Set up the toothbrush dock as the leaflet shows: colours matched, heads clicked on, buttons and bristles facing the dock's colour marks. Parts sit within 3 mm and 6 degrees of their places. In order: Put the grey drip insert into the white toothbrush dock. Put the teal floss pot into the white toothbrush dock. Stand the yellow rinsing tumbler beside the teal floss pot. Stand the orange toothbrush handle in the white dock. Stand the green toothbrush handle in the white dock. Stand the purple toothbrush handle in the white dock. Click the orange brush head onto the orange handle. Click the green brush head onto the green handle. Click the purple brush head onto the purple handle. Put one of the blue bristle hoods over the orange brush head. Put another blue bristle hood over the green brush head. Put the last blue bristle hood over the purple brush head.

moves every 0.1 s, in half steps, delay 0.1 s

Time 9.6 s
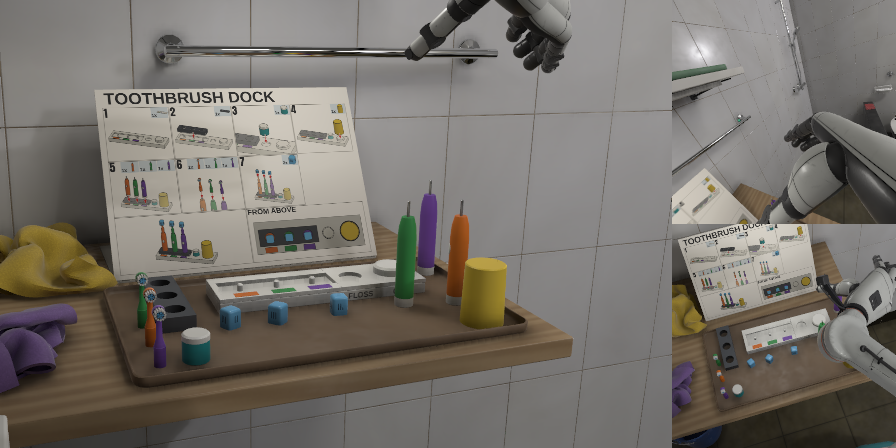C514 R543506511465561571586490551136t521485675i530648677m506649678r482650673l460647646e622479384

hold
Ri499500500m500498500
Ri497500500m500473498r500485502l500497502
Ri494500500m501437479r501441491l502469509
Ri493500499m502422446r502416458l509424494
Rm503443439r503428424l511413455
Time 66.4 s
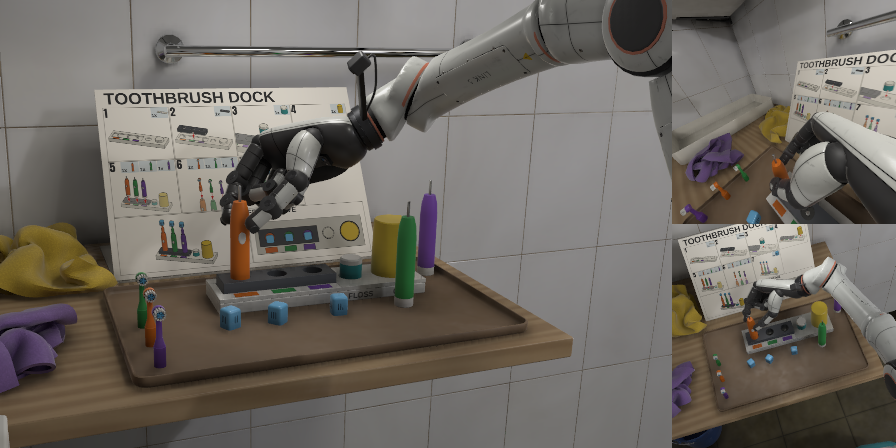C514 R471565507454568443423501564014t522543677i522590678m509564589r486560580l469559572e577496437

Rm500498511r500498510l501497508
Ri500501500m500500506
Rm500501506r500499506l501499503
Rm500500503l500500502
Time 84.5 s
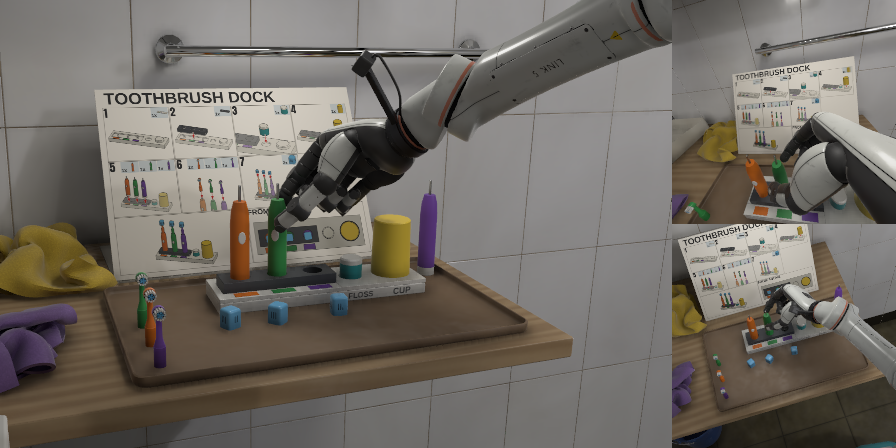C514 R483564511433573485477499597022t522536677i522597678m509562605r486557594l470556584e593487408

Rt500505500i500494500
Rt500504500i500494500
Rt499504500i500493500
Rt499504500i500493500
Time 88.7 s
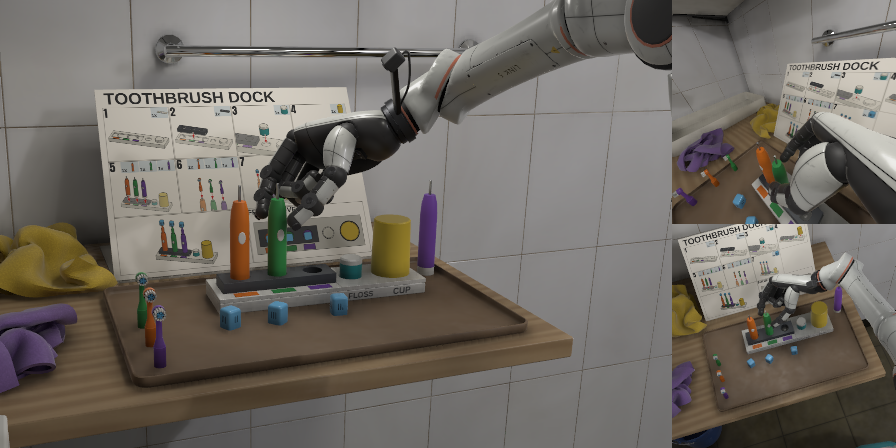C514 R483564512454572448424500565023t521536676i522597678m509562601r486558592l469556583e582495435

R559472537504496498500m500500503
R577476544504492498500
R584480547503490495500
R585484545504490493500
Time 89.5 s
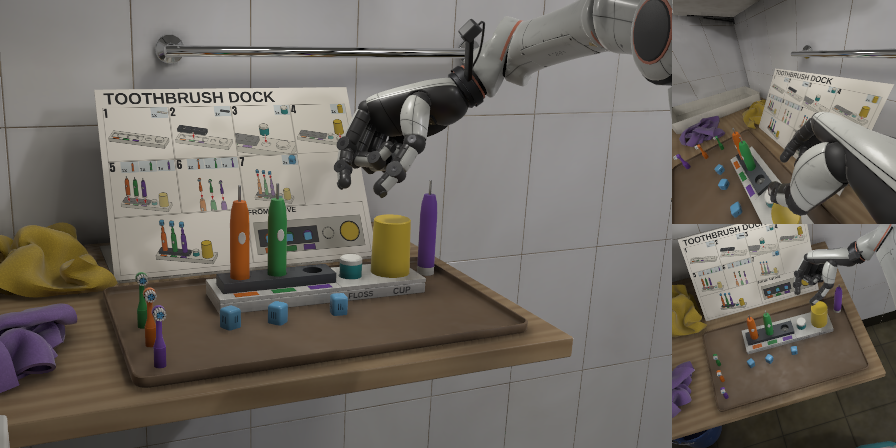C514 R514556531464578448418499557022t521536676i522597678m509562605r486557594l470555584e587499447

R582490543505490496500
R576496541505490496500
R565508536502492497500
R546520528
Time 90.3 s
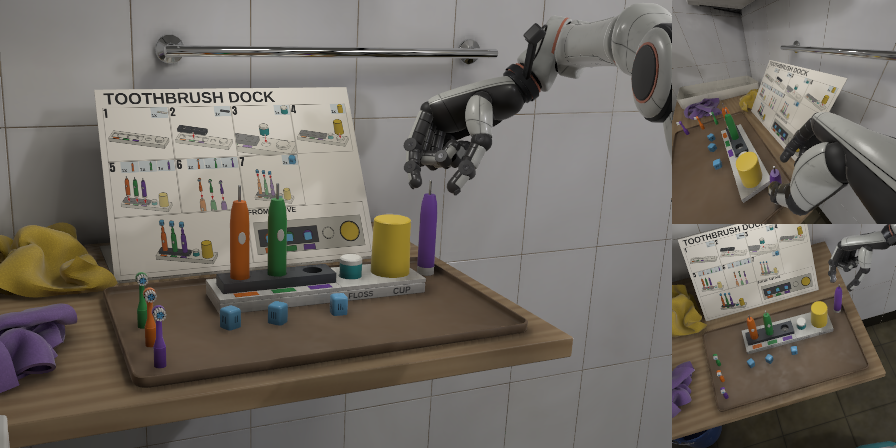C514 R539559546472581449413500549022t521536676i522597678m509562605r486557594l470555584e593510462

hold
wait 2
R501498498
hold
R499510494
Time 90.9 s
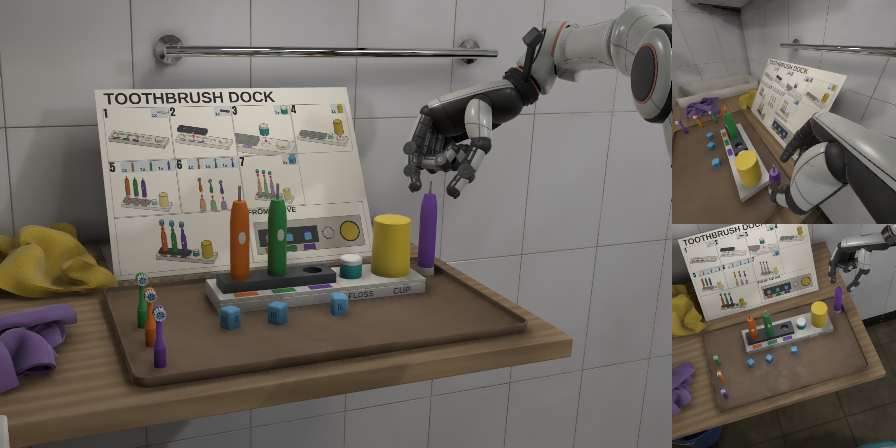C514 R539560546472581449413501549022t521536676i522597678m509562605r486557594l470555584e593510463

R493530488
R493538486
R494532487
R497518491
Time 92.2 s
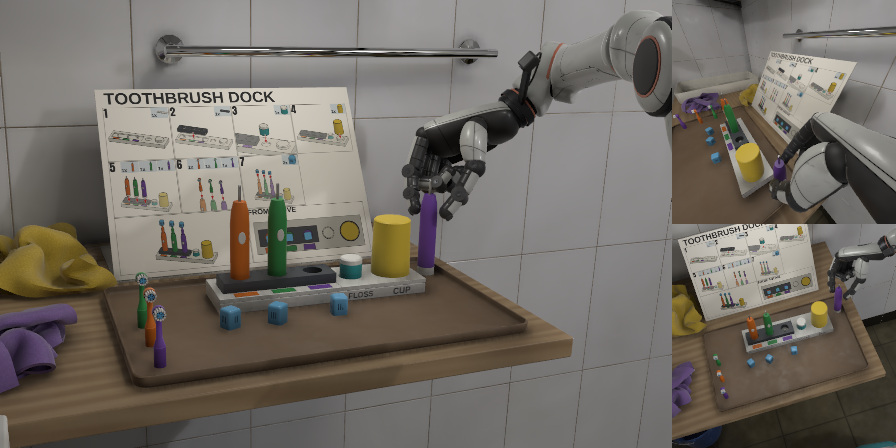C514 R537568543472581449413501549014t521541676i522590678m509562605r486557594l470555584e593508460

Rt500503500
Rt500499500i500501500
Rt501505499i501496498m500500499r500500499l500500499
Rt501510498i502491497m500499495r500500496l500500496
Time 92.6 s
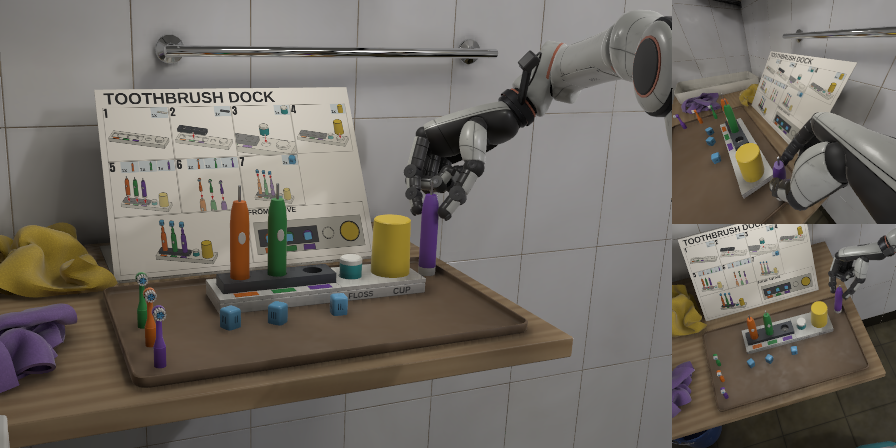C514 R537568543472581449413501549010t521543676i522587678m509562606r486557593l470555584e593508460

R499494497t501513496i502487496l501500496
R494472498500506500500m500500495r500500496l501501496
R484452499500514500500t501513497m500500495r500500496l501501496
R467454499500524500500r500500496
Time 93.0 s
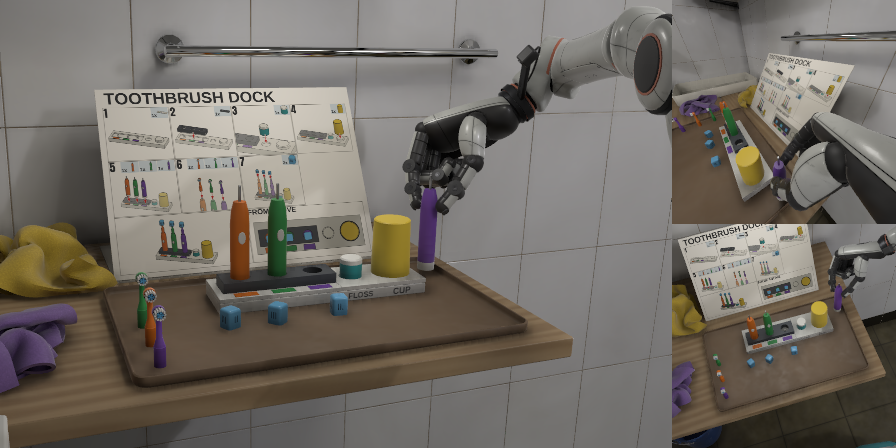C514 R536564543471581450414501551008t521544676i523585677m509562600r486557589l470556580e593507459

R451468501500532500500m500500496r500501496l500501497
R445480499502538501500m500500496r499501496l500501497
R448486499503540499500
R451492498503538499500m500500496r499501496l500501497
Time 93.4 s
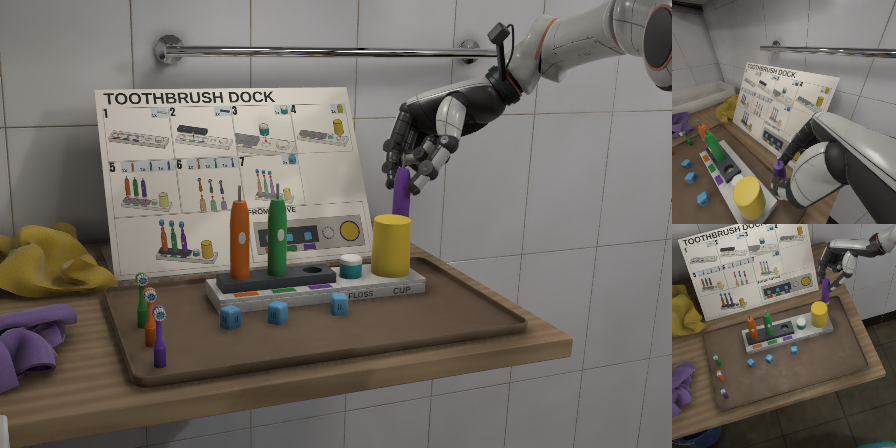C514 R524558544458581459432502573008t521545676i523585677m509562594r486557583l470558575e591499446

R453494498502538501500m500501496
R455494492502540501500
R457492486503540499500m500501497r500502498l500501499
R457492481503540499500
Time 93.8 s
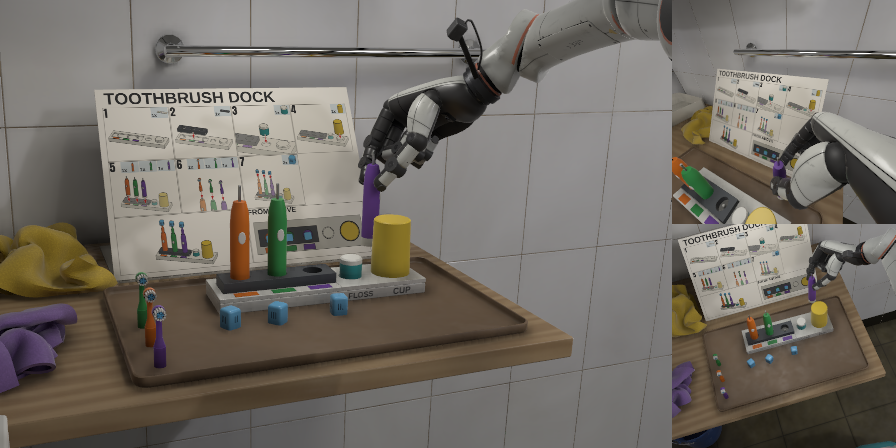C514 R513557544449581473456502590008t521545676i523585677m509563590r486558581l469559573e589493433

R461494476501538498500
R465496469501538498500m500501500r500502499
R467494463503538499500
R475494462503534499500
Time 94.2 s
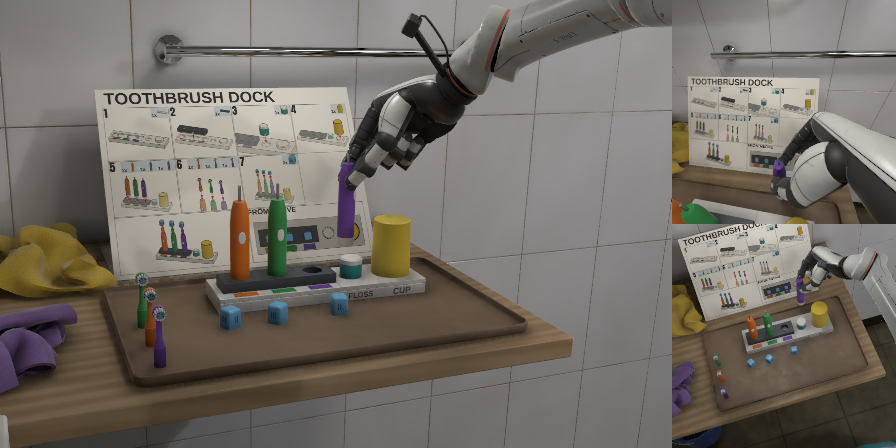C514 R506557540444582487480502598009t521545676i523585678m509563589r486560579l469559573e589490423

R481494463501528498500
R484494463501526498500
R487496462500526500500
R487496462498524499500
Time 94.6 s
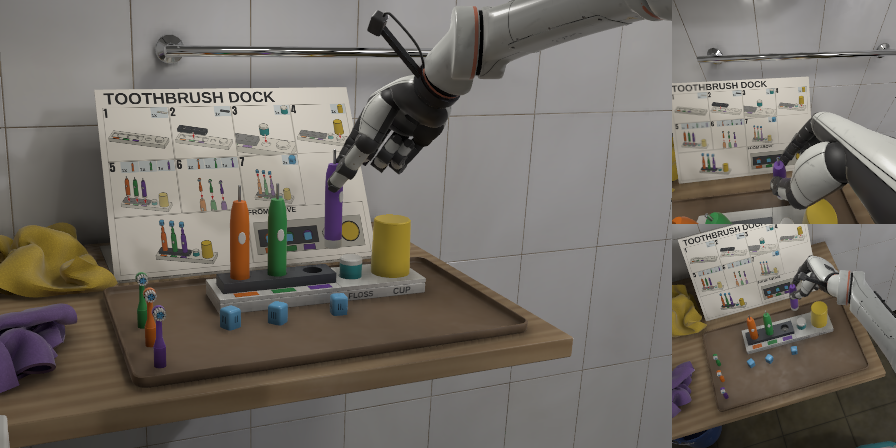C514 R501555532443582502504500600009t521545676i523585678m509564589r486561579l469559573e593487409

R487496462498524499500
R486496460498526499500
R487498455500528500500
R485498454500526500500
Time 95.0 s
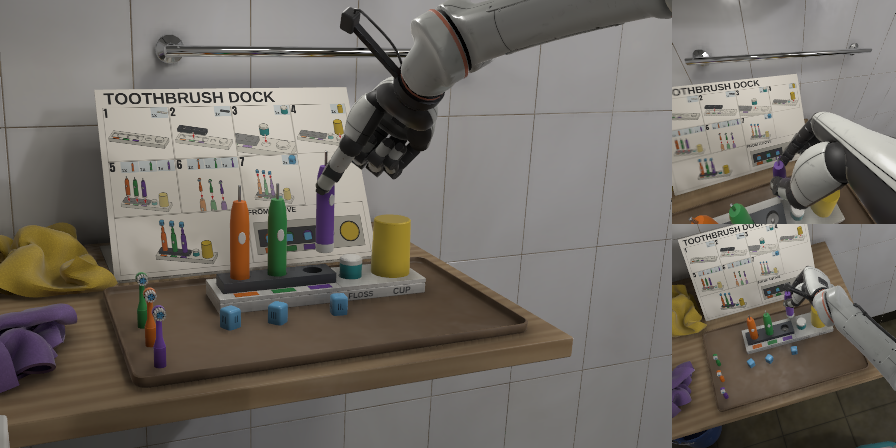C514 R499555525444582512521500598009t521545676i523585678m509564589r486561579l469559573e595487404

R484500451498524499500
R486508460498520499500
R492516473498514499500
R497516486
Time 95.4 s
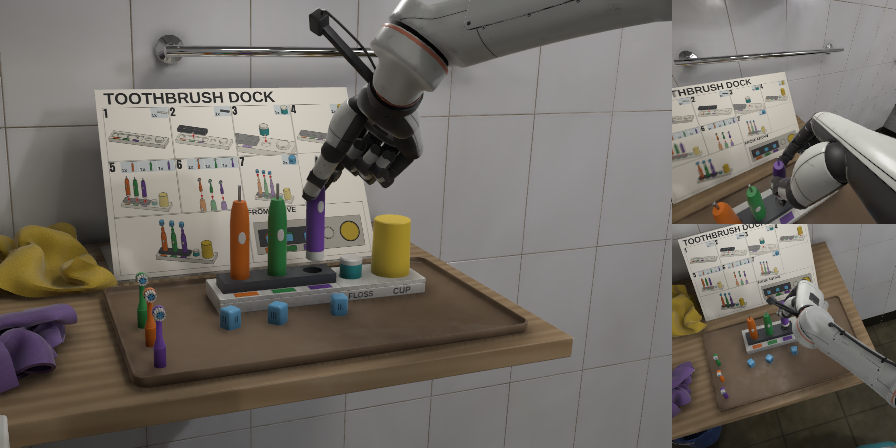C514 R496556516447582522537499593009t521545676i523585677m509564589r486561579l469559573e598487402

R501506496498502499500
hold
hold
Rt502512497
hold
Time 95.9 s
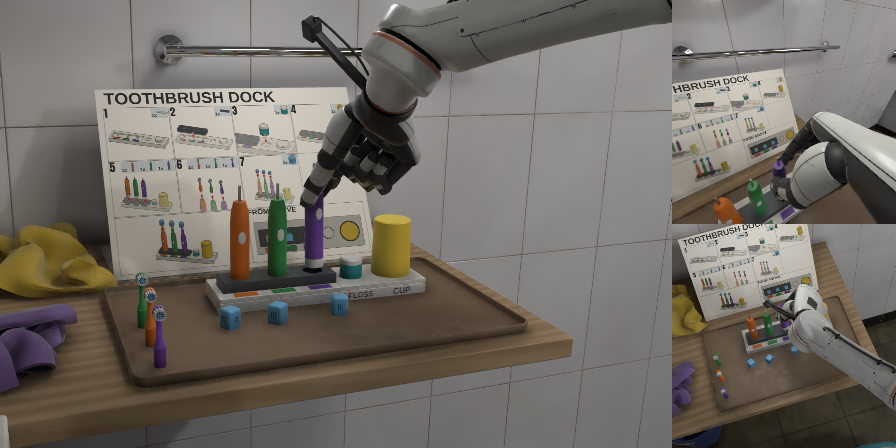C514 R495557515448583522539500592009t521545676i523585677m509564589r486561579l469559573e597487402

hold
R501498498499508502500
R501500498499516502500
R499500497499520502500
R501500498499520502500
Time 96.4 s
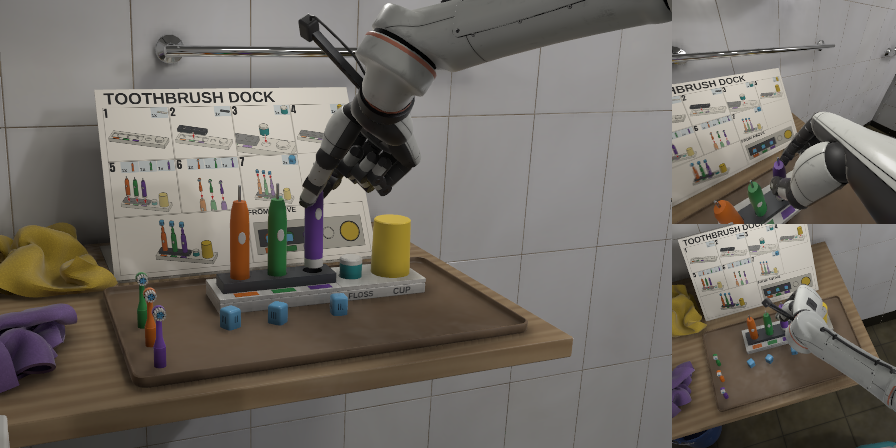C514 R495557515449582525544500590009t521545676i523585677m509564589r486561579l469559573e596487403

R501500498499520502500
R501500498499518502500
R499500497499510502500
hold
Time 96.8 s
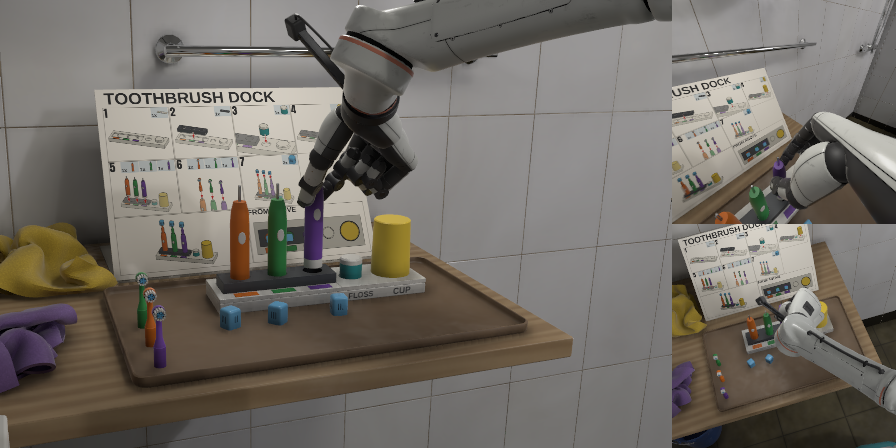C514 R495557515452582532557501582009t521545676i523585677m509564589r486561579l469559573e593487405

hold
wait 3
R502500501t502513496
R502504501
R502508501
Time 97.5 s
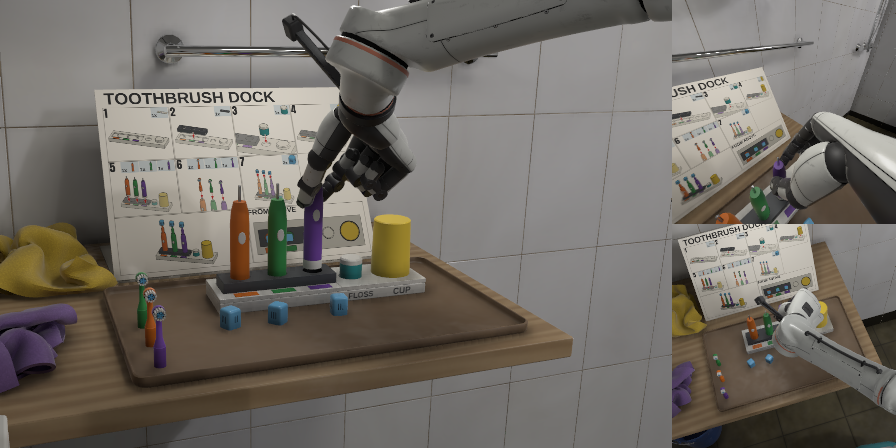C514 R495558515452582532558502581009t521545676i523585677m509564589r486561579l469559573e593487405

R503508499
R503508499
R501508498
R501510498
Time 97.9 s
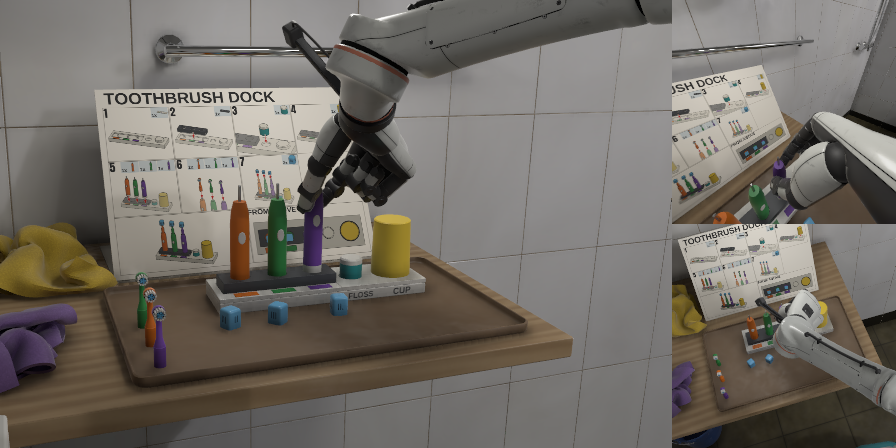C514 R495560515452582532558502581009t522545676i523585678m509564589r486561579l469559573e592487406

R503508499
R502508501
R502508501
R501510498
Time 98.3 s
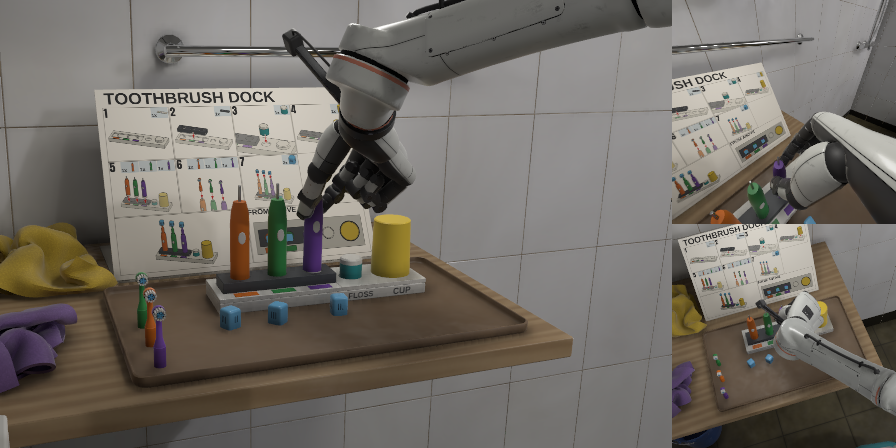C514 R495562515452582532558502581009t522545676i523585678m509564589r486561579l469559573e592487406

R501508498
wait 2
Rt502509498i501491498
Rt500503499i500497499
Rt500499500i500501500
Rt500499500i500501500
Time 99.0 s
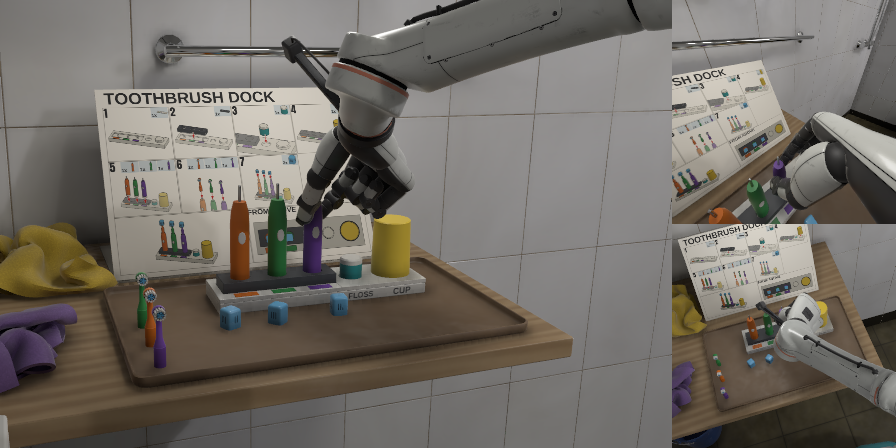C514 R495564515452582532558502581010t522544676i522586678m510564589r486561579l469559573e592487406

Rt500498500i500502500
Rt500498500i500502500
Rt500494500i500507500m500499502r500499502l500499502
Rt500494500i499508500m500501505l500500504
Ri499507500m500498509r500497509l500499505
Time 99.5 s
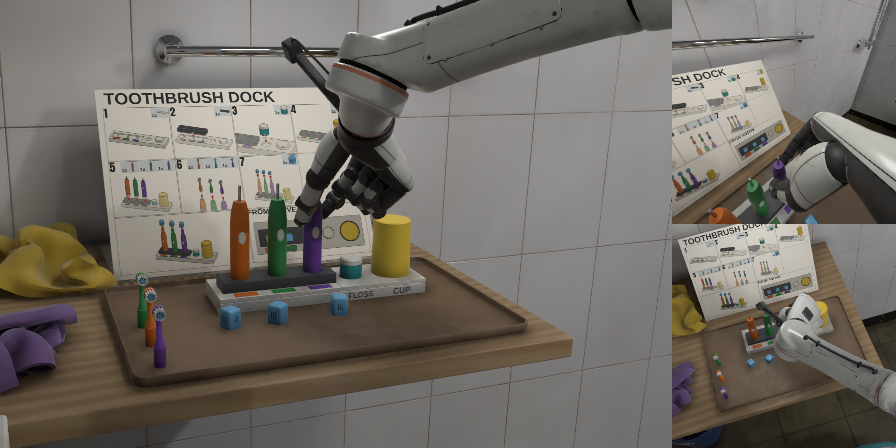C514 R495564515452582532558502581017t521539676i523591678m510563590r486560580l468559573e592487406

Rm500499505r500498506l502496506
Rm499498509r500496506l501497507
Rm499500508r500498505
R504494498l500501504
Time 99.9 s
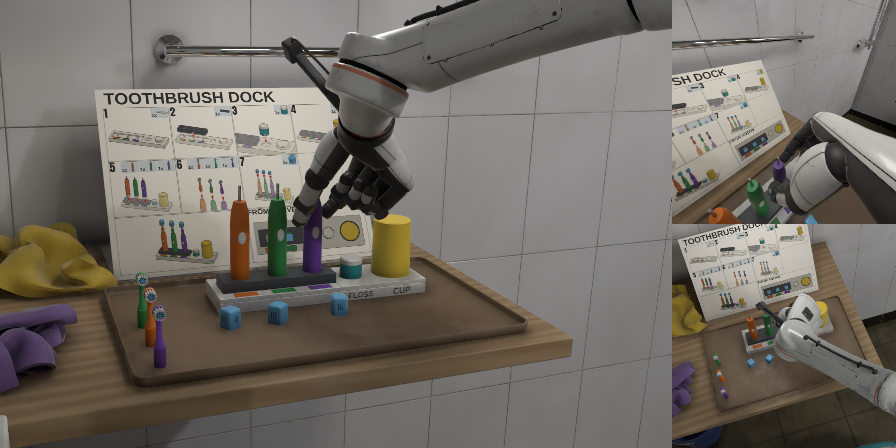C514 R495564515452582532558502581022t521536676i522597678m509561600r486557588l469555581e592487406

R514478493r500500503l501500502
R524460482499500497500r500501502
R523442462498498496500m500500501r500501502
R509440446496494495500
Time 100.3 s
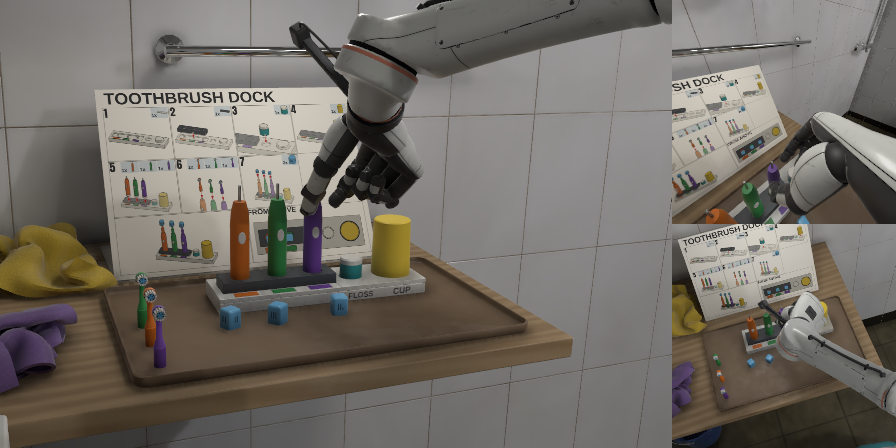C514 R499556510453583531558502582022t521536676i522597678m509562605r486557593l470556584e597487402

R477466437496492492500
R444500436494492491500
R423522439494492491500
R419530441493490488500
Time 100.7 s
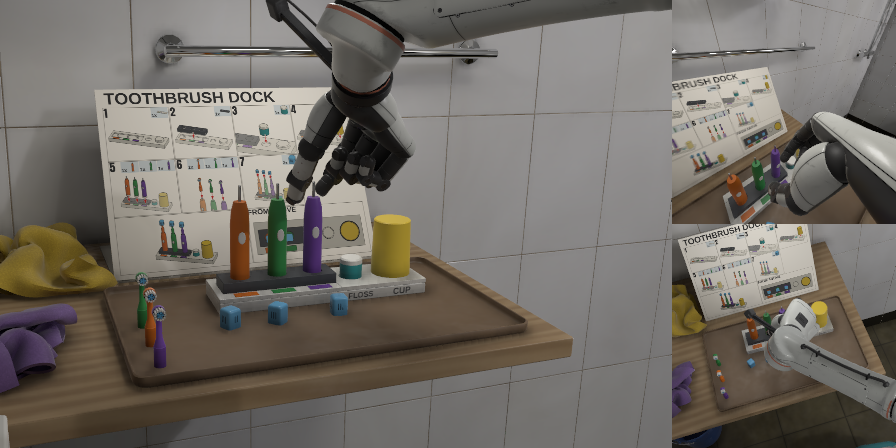C514 R491553498456586527554501584022t521536676i522597678m509562605r486557593l470555584e598487402

R421532442493488488500
R421530442492488490500
R421530442494488491500
R418530443495488489500
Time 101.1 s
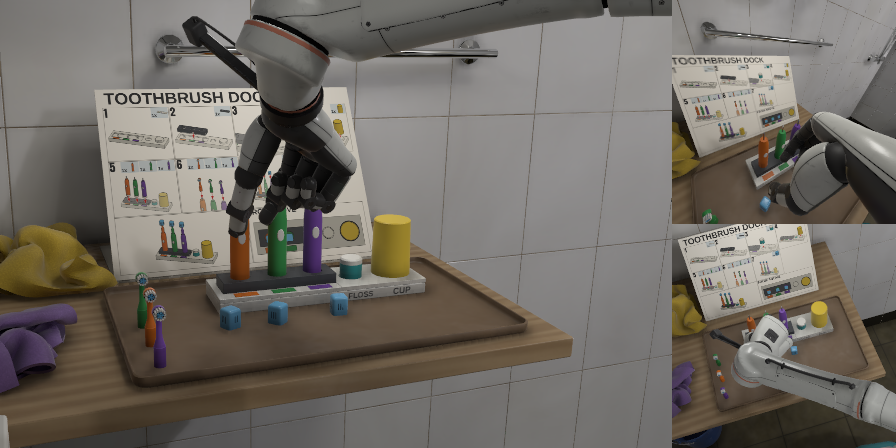C514 R474560485463590520548500588022t521536676i522597678m509562605r486557593l470555584e586488407

R423530446494488491500
R427528447494490494500
R441524456496492495500
R451520462498494496500
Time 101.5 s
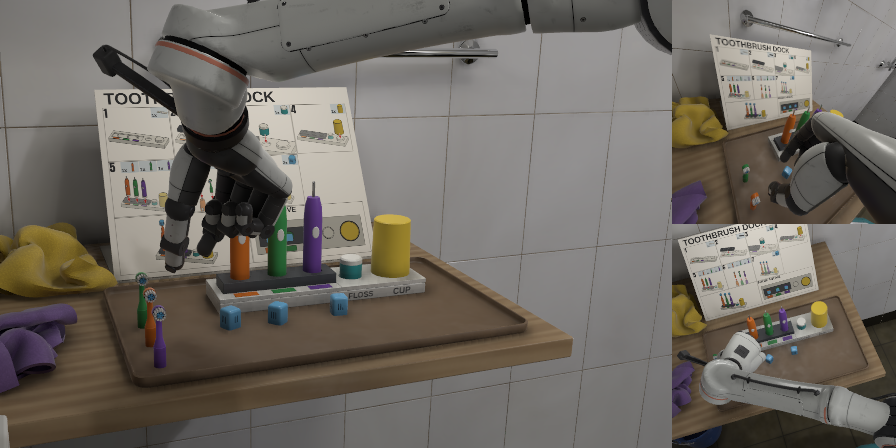C514 R458567472468594515541499591022t521536676i522597678m509562605r486557593l470555584e571491409

R464514471498496499500
R476510482
R489504491
hold
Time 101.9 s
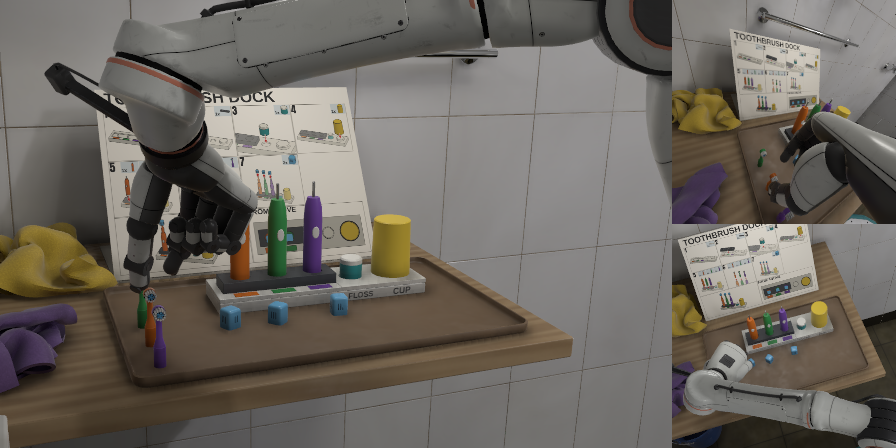C514 R450571466470594514539499592022t521536676i522597678m509562605r486557593l470555584e563494408

hold
hold
R502498501
hold
hold
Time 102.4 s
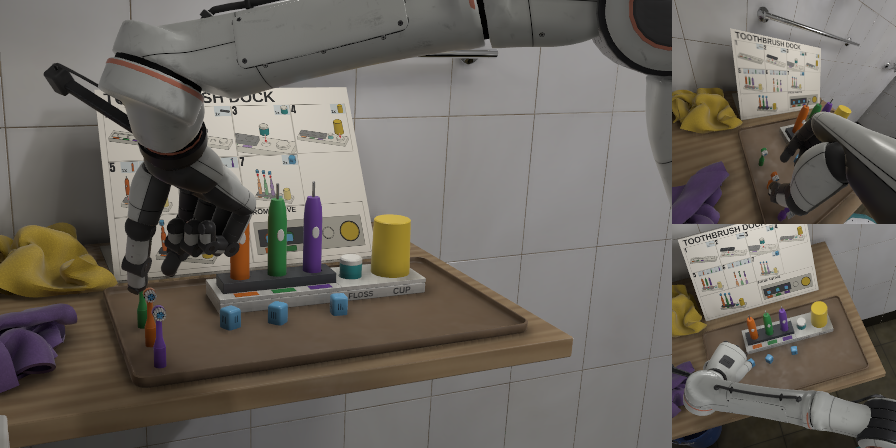C514 R450571466469594514539499592022t521536676i522597678m509562605r486557593l470555584e563494408

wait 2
R500520500
R499542502
R498554503
R498550503
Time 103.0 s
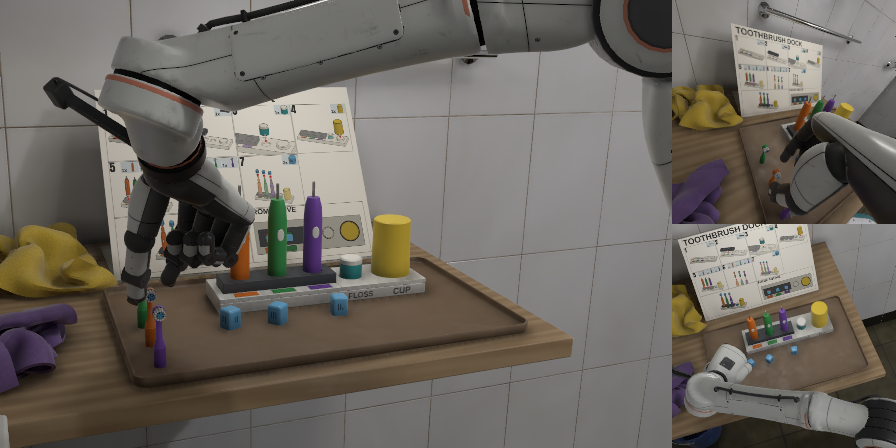C514 R450575467469594514539499592022t521536676i522597678m509562605r486557593l470555584e562494409

R499542502
R500528500
R501514498
R503502499
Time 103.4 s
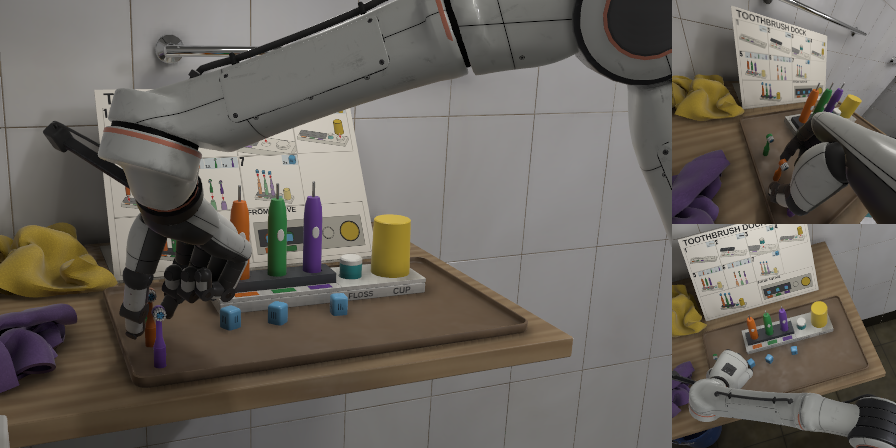C514 R449585467469594514539499592022t521536676i522597678m509562605r486557593l470555584e558496409

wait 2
Rt500502500i500498500
Rt500504500i500496500
hold
Rt500504500i500496500
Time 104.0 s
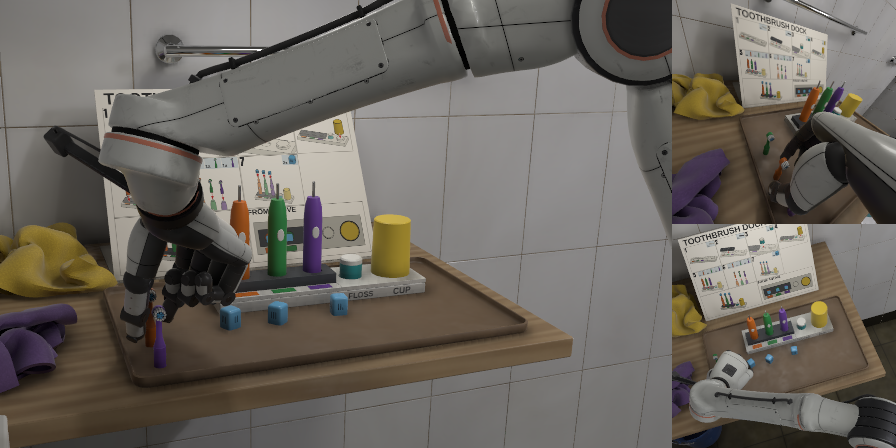C514 R449585467469594514539499592020t522538676i522596678m509562605r486557593l470555584e559496409

Rt500503500i500496500
Rt500503500i500496500
Rt500503500i500495500
Rt500503500i500495500
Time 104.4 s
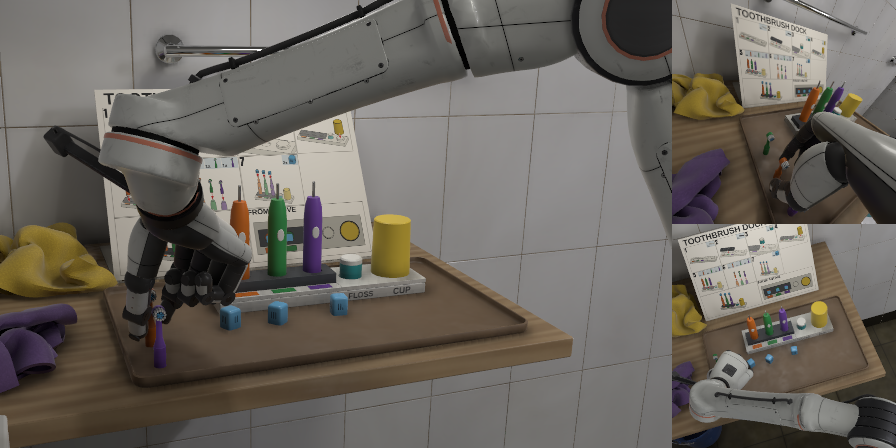C514 R449585467469594514539499592013t522542676i522591678m509562605r486557593l470555584e559496409

Rt500503500i500495500
Rt499503500i500495500
Rt499503500i500495500
Rt499503500i500495500
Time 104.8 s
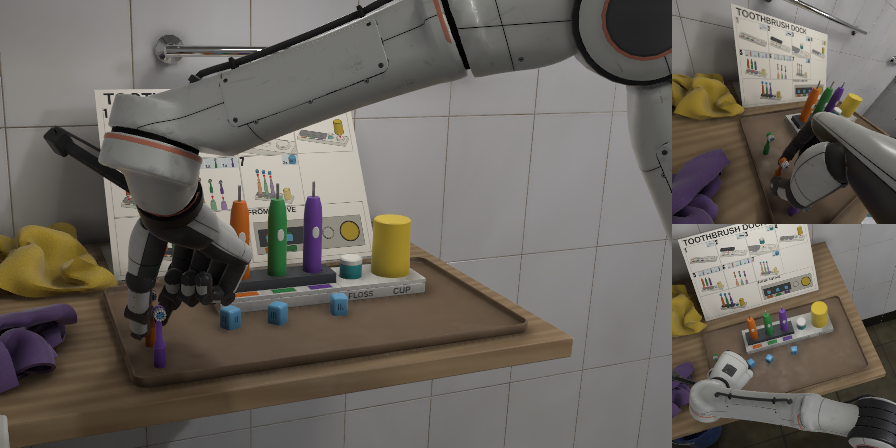C514 R449585467469594514539499592007t522545676i522585678m509562605r486557593l470555584e559496409

Rt500504500i500495500
Rt500504500i500495500
Rt500504500i500499500
Rt500504500
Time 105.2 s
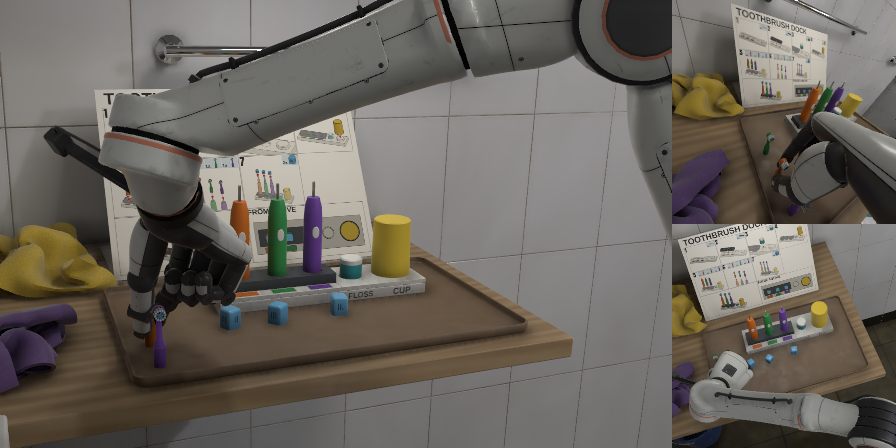C514 R449585467469594514539499592000t521550676i523580679m509562605r486557593l470555584e559496409

Rt500501500
Rt500502499i501493498m500500499
Rt500504499i501491498m500500495r500500496l500500496
Rl501500496
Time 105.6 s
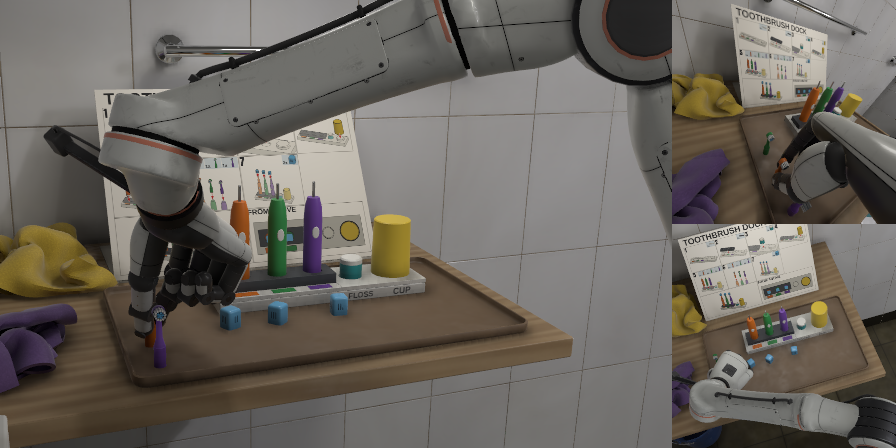C514 R449585467469594514539499592000t521551677i523580679m509562605r486557593l470555584e559496409

Rm500500495r500500496l501501496
Rm500500496r500500496l501501496
Rt501505498m500500496r500500496
R501494498m500500496r500501496l500501497
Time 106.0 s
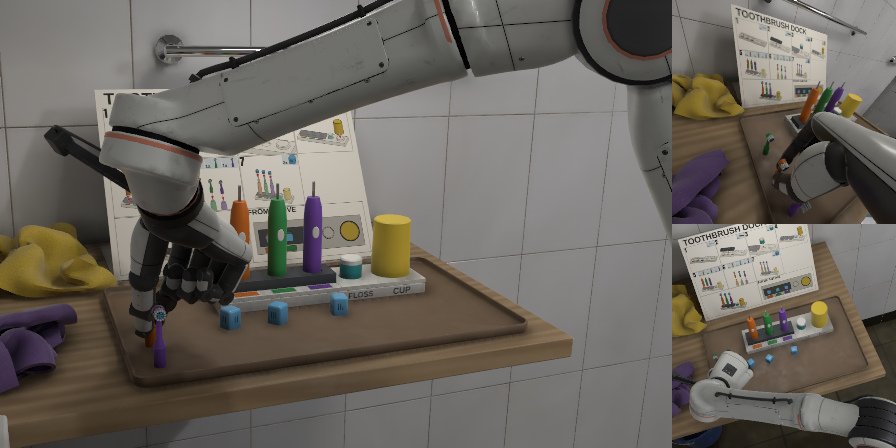C514 R449585467469594514539499592000t521551677i523578679m509562598r486557587l470556579e559496409

R502472501m500500496r499501497l500501498
R506446506
R518428527i501494498m500501497r499502498l500501498
R532420550
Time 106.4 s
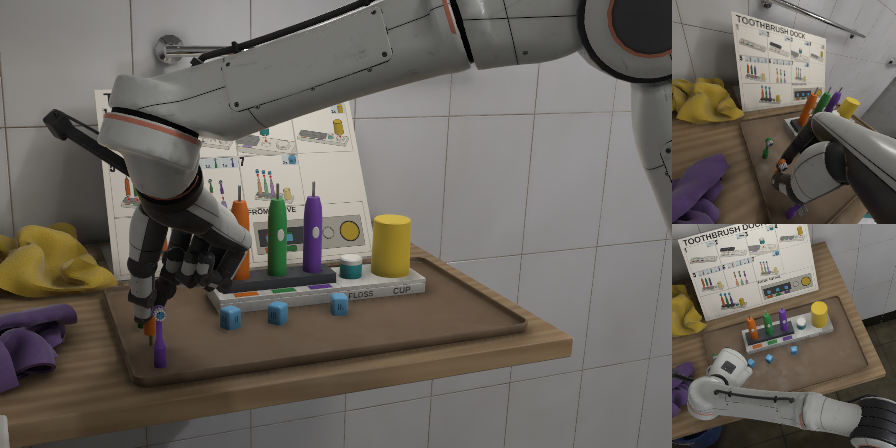C514 R450578468469594514539499592000t521551676i523578679m509562594r486558584l470558576e562494409

R540420565
R543426569
R543428572
R543430572
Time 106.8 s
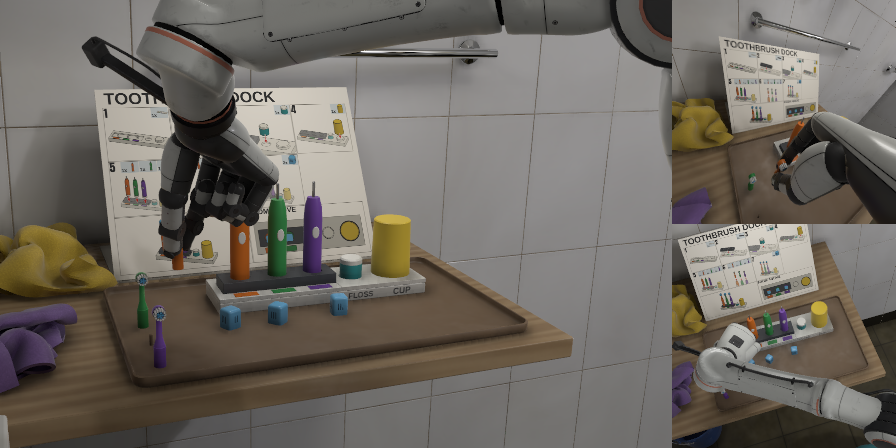C514 R458561483469594513539500592000t521551676i523577678m509563593r486559583l469558575e569492412

R544430570
R542436567
R538444562
R532456550
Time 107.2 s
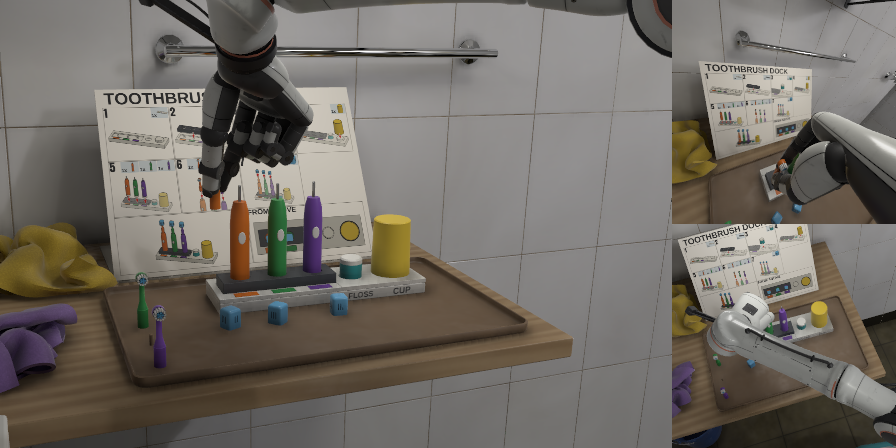C514 R466547498469594513539500592000t521551676i523577678m509563593r486559583l469558575e573491414

R524478536
R516496523
hold
R503500502
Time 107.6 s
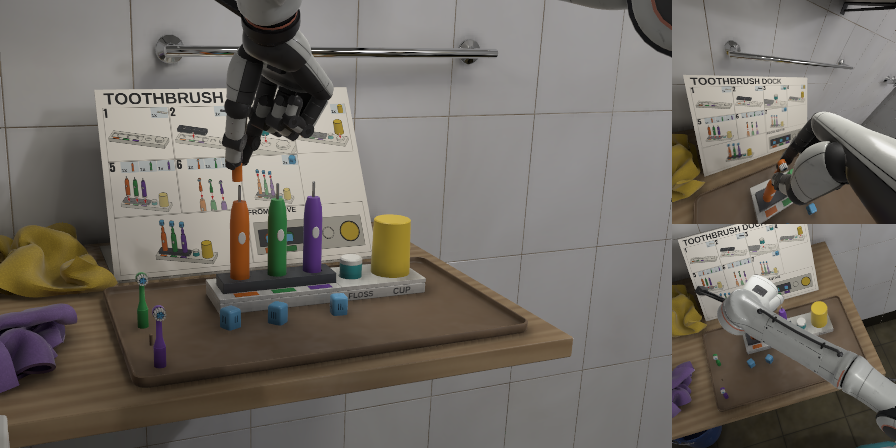C514 R470543505469594513539500592000t521551676i523577678m509563593r486559583l469558575e573491415

hold
hold
hold
R504500498499496502500
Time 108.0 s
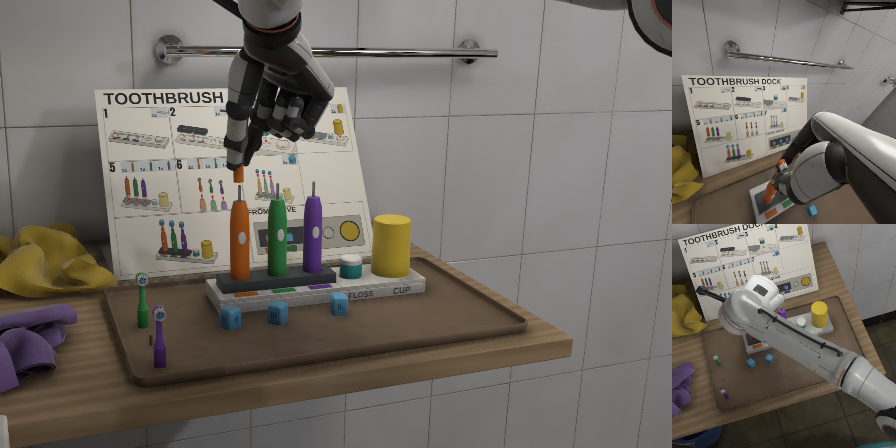C514 R471543506469594513539500592000t521551676i523577678m509563593r486559583l469558575e573491415

R507502500498492503500
R508502503499492504500
R506504502
R503502499499498502500
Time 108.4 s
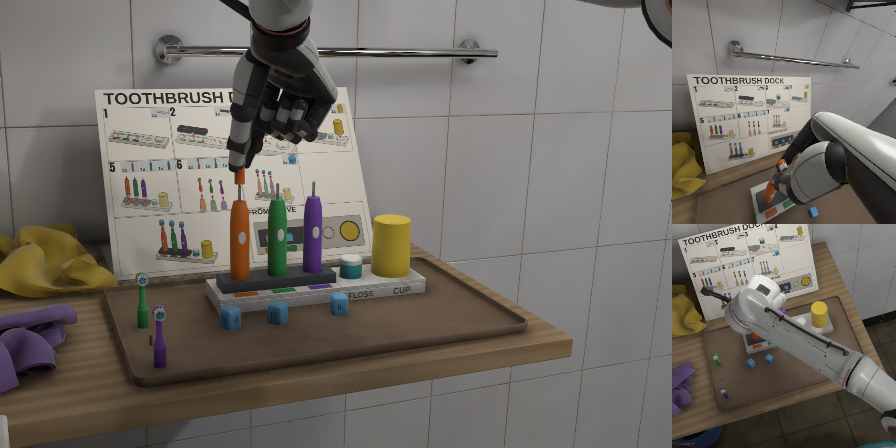C514 R471544506467594511535501594000t521551676i523577678m509563593r486559583l469558575e576490414

R501502498
R503502499
R503502499
R503502499
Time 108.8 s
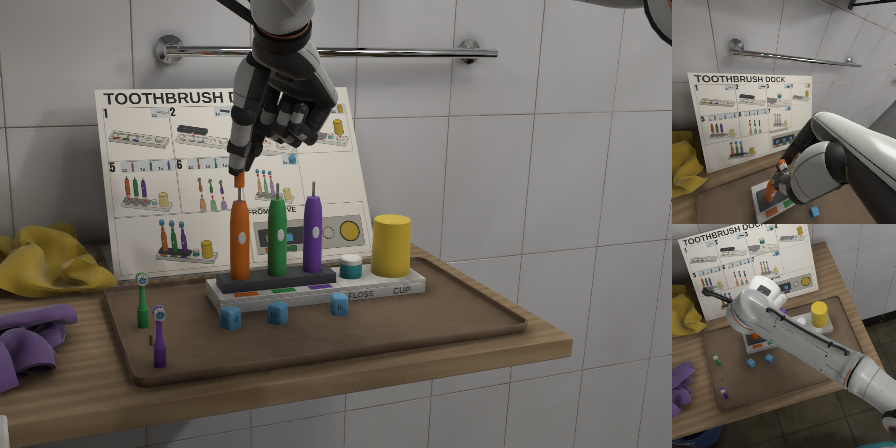C514 R471545506466594510534502594000t521551676i523577678m509563593r486559583l469558575e576490414

hold
R501502498
R503502499
R503502499
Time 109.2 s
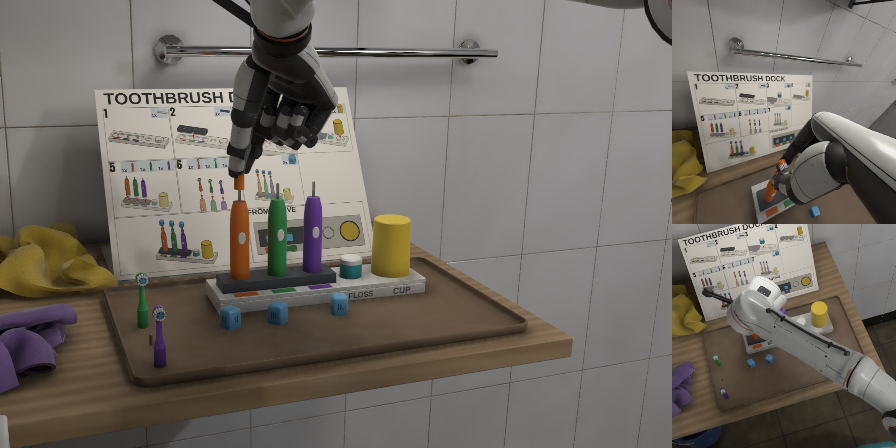C514 R471546506466594510534502594000t521551676i523577678m509563593r486559583l469558575e576490414

R503502499
hold
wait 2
R502506501t500509497i501492497
R502510501t501514496i502487495r500501499
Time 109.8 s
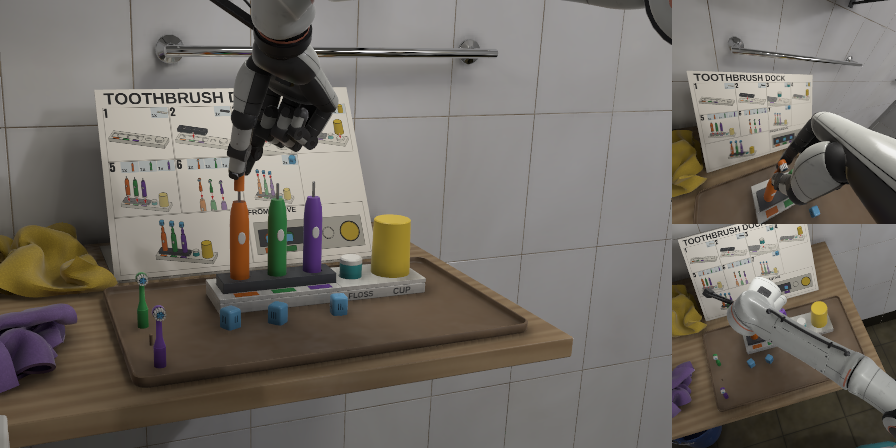C514 R471546506466594511534502594000t522551676i523577678m509563593r486559583l469558575e576490414

R503514499t501515496i502486495m500500498r500501498l500501499
R501516498m500500497r500501497l500501498
R501516498r500501497
R503514499t501513496
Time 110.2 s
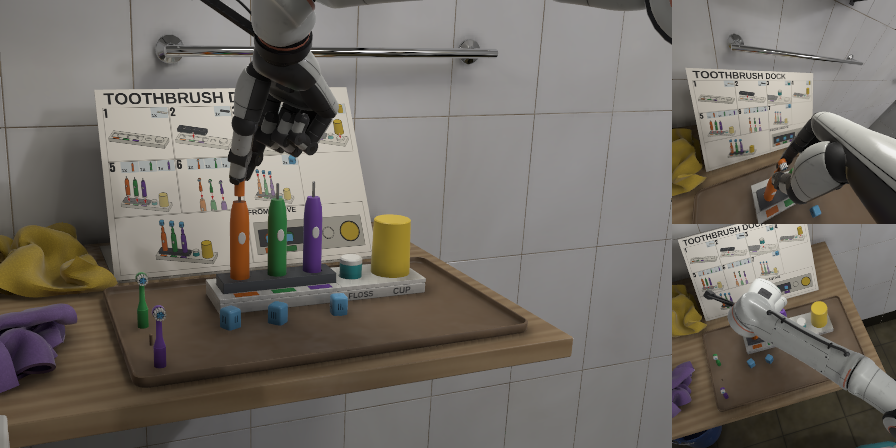C514 R471548506466594511534502594000t522552676i523577678m509563591r486560581l469559574e576490414

hold
hold
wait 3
R501516498498502499500
R501520498498504499500
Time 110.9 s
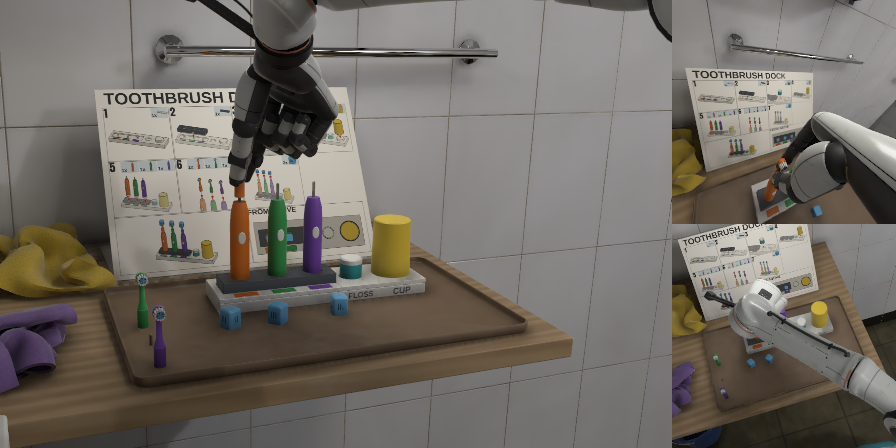C514 R471549506466593511534502594000t522552676i523577678m509563590r486560580l469559573e577490414

hold
hold
R500518500
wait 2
R500524500
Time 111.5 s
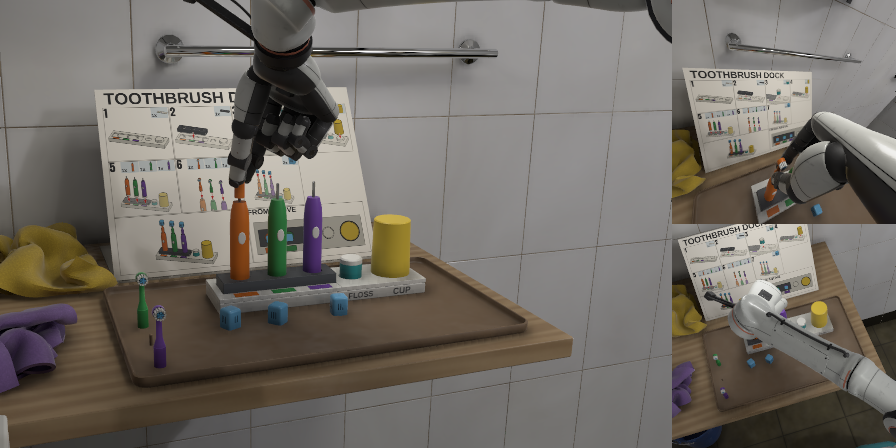C514 R471549506466593512536502593000t523552676i523577678m509563590r486560580l469559573e576490414

R500528500499498497500
hold
hold
hold
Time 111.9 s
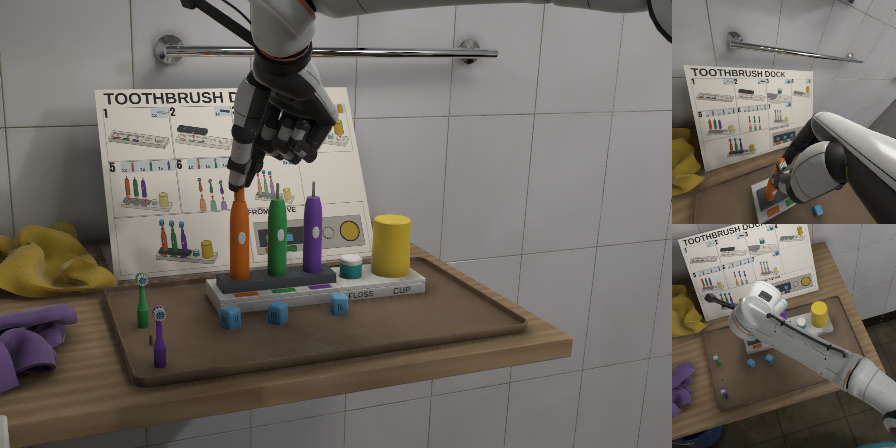C514 R471551506466593512535501594000t523552676i523577678m509563590r486561580l469559573e576490414

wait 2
R501512498498502499500
R501506498498504499500
R500502500498506499500
R500498500498506499500
